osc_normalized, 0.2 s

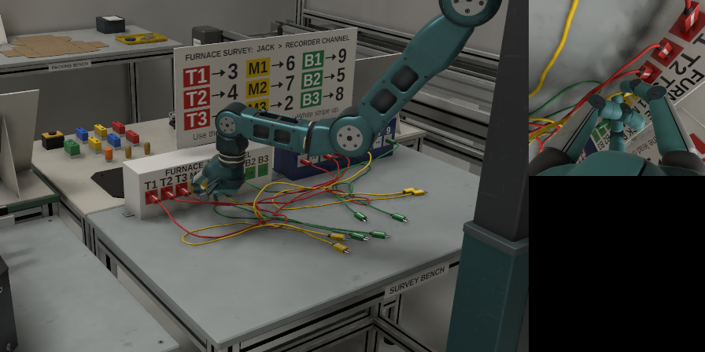R 555 268 54, 69 1 -72, 72 1 69, 22, tips 0 29 105, 12 7 152, -12 7 152. Base. Camera -744 1016 730, 76 -53 -39, -56 -82 3

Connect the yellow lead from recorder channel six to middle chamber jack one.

[0.035, -0.002, 0.005, 0.000, 0.000, 0.000, 0.71, 0.000, 0.000, 0.000, 0.000, 0.000, 0.000, 0.000, 0.000, 0.000, 0.000, 0.000, 0.000]
